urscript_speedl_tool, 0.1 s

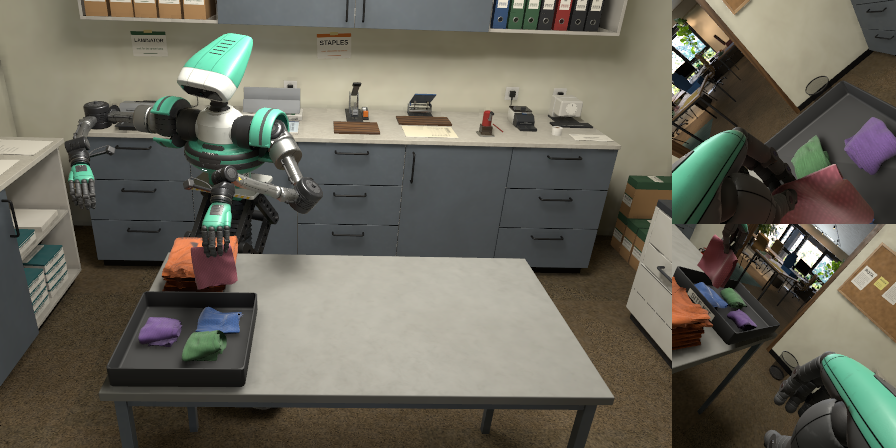R -780 794 1721, 12 95 -29, 38 -31 -87, 26, tips 15 27 124, 21 67 125, 4 68 125, -13 68 122, -27 70 110. L -327 792 1425, -2 99 -14, 5 14 99, 0, tips 16 -44 122, 21 -58 126, 4 -57 125, -13 -52 122, -27 -54 109. Base. Camera 1012, 1 44 90, 100 -3 0

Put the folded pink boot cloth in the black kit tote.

speedl(in_tool([0.000, 0.000, 0.000, 0.00, 0.00, 0.00]), a=5) # right
rq_move(186) # right
set_thumb([0.000, 0.000, 0.000]) # right
set_index([0.000, 0.000, 0.000]) # right
set_middle([0.000, 0.000, 0.000]) # right
set_ring([0.000, 0.000, 0.000]) # right
set_little([0.000, 0.000, 0.000]) # right
speedl(in_tool([0.000, 0.000, 0.000, 0.00, 0.00, 0.00]), a=5) # left
rq_move(255) # left
set_thumb([0.000, 0.000, 0.000]) # left
set_index([0.000, 0.000, 0.000]) # left
set_middle([0.000, 0.000, 0.000]) # left
set_ring([0.000, 0.000, 0.000]) # left
set_little([0.000, 0.000, 0.000]) # left
set_base([0.000, 0.000, 0.00])
